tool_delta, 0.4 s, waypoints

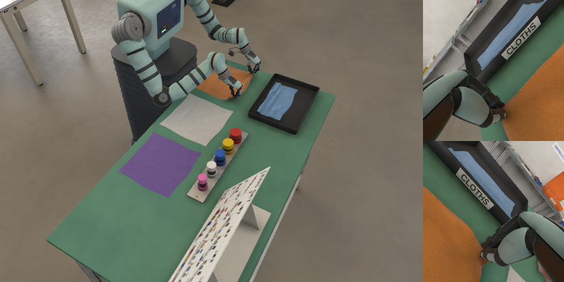R 114 1072 1206, 3 100 -1, 87 -3 -49, 0, tips 14 30 105, 19 39 105, 4 38 105. L 213 1072 1387, 3 100 -2, -88 3 48, 0, tips 13 -28 104, 17 -39 104, 4 -38 105. Base. Camera 1103, 0 76 65, 100 0 0

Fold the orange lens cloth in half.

R500511472494500500501t500511497i498494497m500497499 L500489472506500500500t501490497i500504498m500503498 B500500500
